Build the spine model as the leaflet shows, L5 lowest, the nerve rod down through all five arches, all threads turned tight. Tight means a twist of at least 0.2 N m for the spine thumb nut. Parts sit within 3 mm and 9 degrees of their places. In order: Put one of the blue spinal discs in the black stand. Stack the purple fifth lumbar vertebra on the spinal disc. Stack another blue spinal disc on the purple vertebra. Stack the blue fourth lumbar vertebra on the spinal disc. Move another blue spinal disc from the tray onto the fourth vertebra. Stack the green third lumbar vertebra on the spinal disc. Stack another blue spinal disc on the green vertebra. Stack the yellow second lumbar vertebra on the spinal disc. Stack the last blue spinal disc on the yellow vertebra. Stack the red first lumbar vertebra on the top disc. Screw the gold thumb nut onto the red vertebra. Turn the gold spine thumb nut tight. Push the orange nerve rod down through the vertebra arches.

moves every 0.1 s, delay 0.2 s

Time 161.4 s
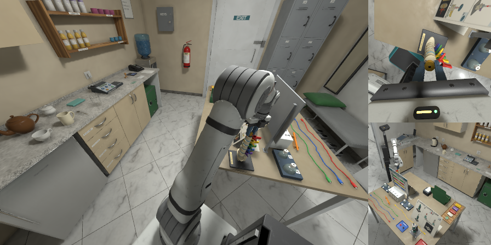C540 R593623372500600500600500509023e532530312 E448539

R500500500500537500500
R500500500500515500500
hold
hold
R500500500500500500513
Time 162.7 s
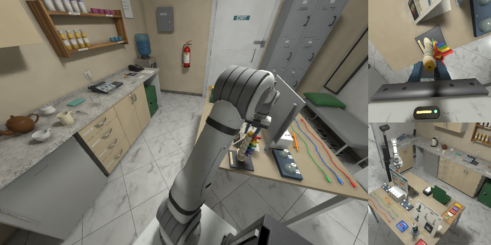C540 R594623372500600500585500447036e532530312 E448539

R500500500500442500500
R499500500500440500500
R499500500500439500500
R500500500500439500500
R500499500500439500500
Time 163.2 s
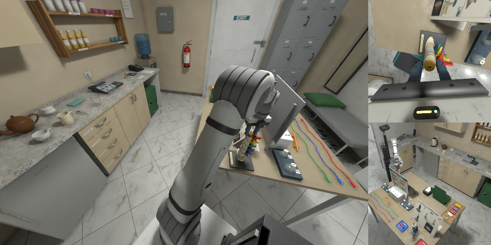C540 R593623372500600500599500517036e532530312 E448539

R500499500500440500500
R500500500500440500500
R500500500500439499500
R500500500499439499500
R500499500499439500500
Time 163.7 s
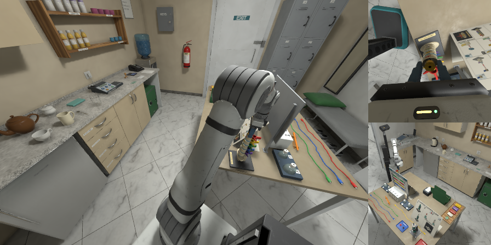C540 R593623372500600500544500590036e532530312 E448539

R500500500499439500500
R501500500500439500500
R500500500500440500500
R500500500500440500500
R500500500499439500500
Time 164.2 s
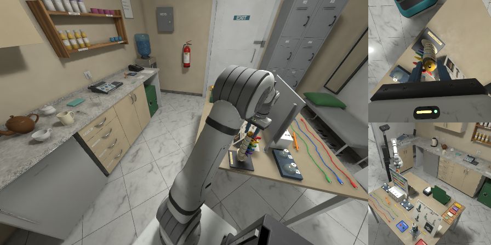C540 R593623372500600500443501582036e531530312 E448539

R500500500499439500500
R499500500500439500500
R500500500500439500500
R500499500500440500500
R500499500500440499500
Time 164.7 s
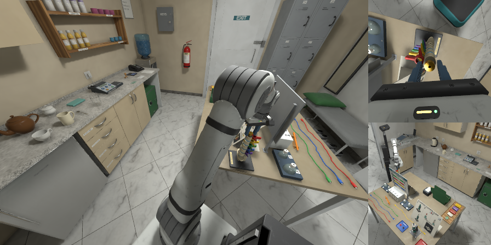C540 R594623372500600500400500490036e532530312 E448539

R500500500500439500500
R500500500499439500500
R500500500499439500500
R499500500500443500500
R499500500500463500500
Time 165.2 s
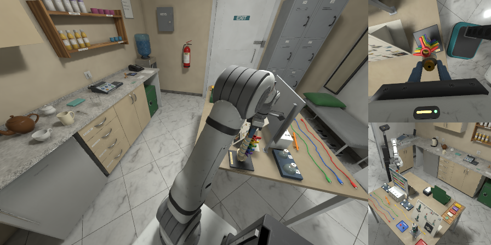C540 R594623372500600500469500405036e532530312 E448539

R500500500500485500464
hold
hold
hold
hold
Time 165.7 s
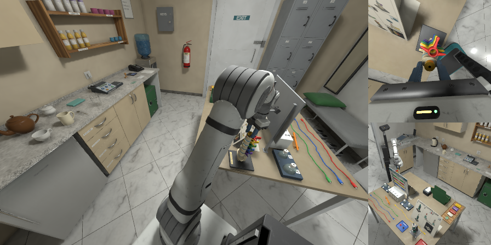C540 R593623372500600499523499403030e532530312 E448539

hold
R500500500500504500500
R500500500501523500500
R500500500501545500500
R500500500501558500500
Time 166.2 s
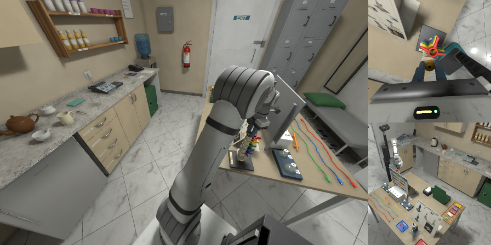C540 R593623372500600499521499402023e532530312 E448539

R500500500501561500500
R500500500501561500500
R500500500500561500500
R500500499500560499500
R500500499500560499500
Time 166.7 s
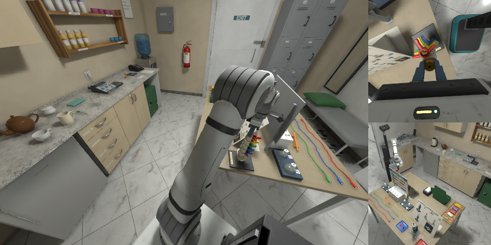C540 R593623372500600500443499418023e532530312 E448539

R500500499500561500500
R500500499501561500500
R500500499501561499500
R500500499500561500500
R500500499500561500500
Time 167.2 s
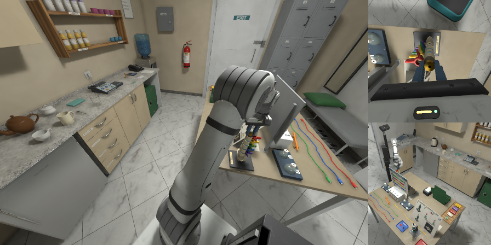C540 R594623372500600500402500519023e532530312 E448539

R499500499500561500500
R499500499500560500500
R499500500501560500500
R499500500501561500500
R499500500501561500500
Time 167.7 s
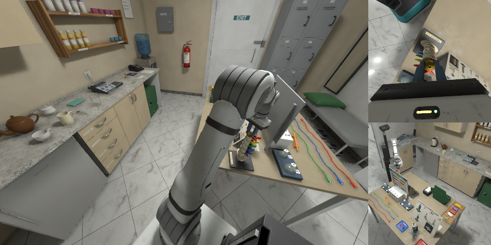C540 R593623372500600500459501591023e531530312 E448539

R499500500501561500500
R499500500501561500500
R499500500501561500500
R499500500501560500500
R499500500501560500500
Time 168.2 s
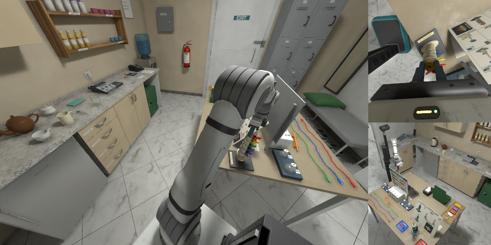C540 R593623372500600499567501574023e532530312 E448539

R500500500501561499500
R500500500501561499500
R500500500501557499500
R500500500500537500500
R500500500500516500500
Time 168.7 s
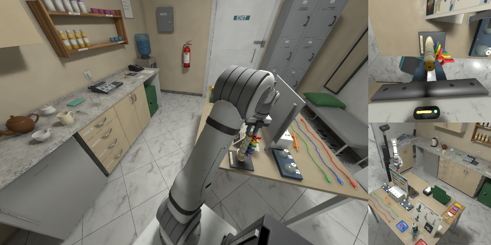C540 R593623372500600500598500478023e532530312 E448539

hold
hold
R500500500500500500513
hold
hold
hold
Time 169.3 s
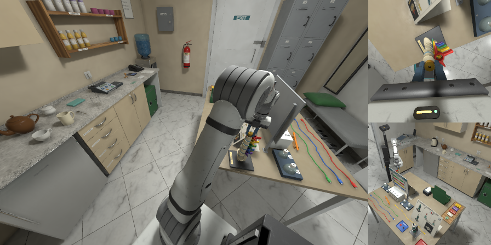C540 R593623372500600500585500447023e532530312 E448539

hold
hold
R500499500500496500500
R500499500500476500500
R500500500500454500500
